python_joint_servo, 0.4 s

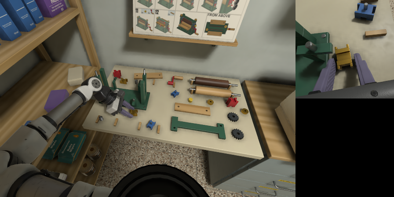R joints -92 82 100 104 61 71 79, 635 171 17, 9 -63 -77, -99 -14 0, 36. Torso joints 678. Base. Head 10 50. Camera 246 14 605, 64 12 -76, 18 -98 0
arm.servo_j([-1.611, 1.432, 1.743, 1.807, 1.060, 1.241, 1.378])
arm.gripper.move(0.036)
torso.move(0.678)
base.move(0.000, 0.000, 0.000)
head.move(0.183, 0.868)

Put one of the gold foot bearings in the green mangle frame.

arm.servo_j([-1.611, 1.432, 1.742, 1.806, 1.059, 1.242, 1.380])
arm.gripper.move(0.000)
head.move(0.181, 0.868)
